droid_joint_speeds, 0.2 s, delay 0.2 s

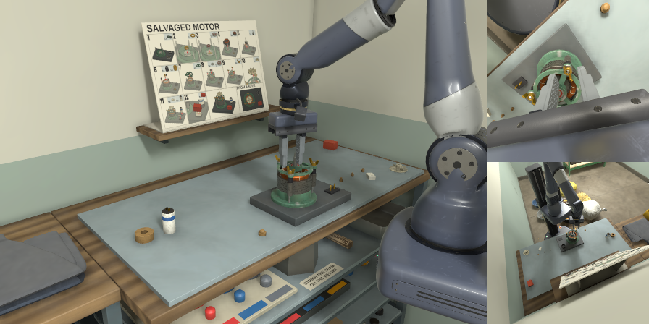R joints 5 22 102 1 57 -146, 429 -28 166, -1 2 -100, 63 78 1, 32. Torso joints 534. Base. Camera 60 850 514, 47 -81 -35, -87 -50 0

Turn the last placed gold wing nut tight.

[0.01, 0.08, 0.04, 0.00, -0.12, -0.01, 0.71, 0.000, 0.000, 0.000, 0.00]
